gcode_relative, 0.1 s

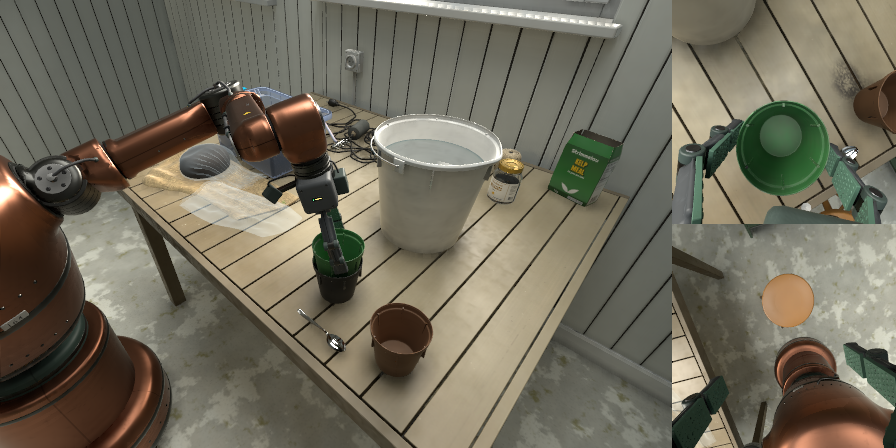R 508 48 386, 0 0 -100, 0 -100 0, 138. L 629 568 127, 18 18 -97, 71 -70 0, 103. Camera 995 171 602, -54 58 -61, 72 69 1

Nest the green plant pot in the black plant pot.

T2 G91 G1 X-0.1 Y6.7 Z-0.2 A0.0 B0.0 C0.0 S95.0
